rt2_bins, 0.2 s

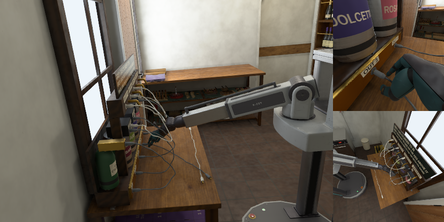R 848 -296 42, 60 22 -77, 20 -97 -12, 12, tips 15 26 122, 15 69 123, 6 36 85, -8 31 78, -18 32 70. Base. Camera 686 1162 798, 2 -94 -34, -100 1 -8

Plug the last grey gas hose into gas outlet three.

0 129 128 127 128 128 128 230 128 131 128 128 126 128 128 128 128 128 128 128 128 128 128 128 128 128
